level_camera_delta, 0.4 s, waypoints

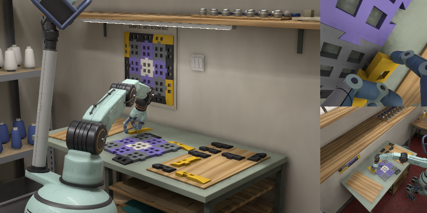R -140 710 2424, -26 92 28, -60 -38 70, 54, tips 0 28 103, 34 17 147, -34 16 147. Base. Camera 749, 0 23 97, 100 0 0

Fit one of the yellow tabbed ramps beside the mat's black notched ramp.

R496501503502499501485t500500499i479497495m520497495 B500500500
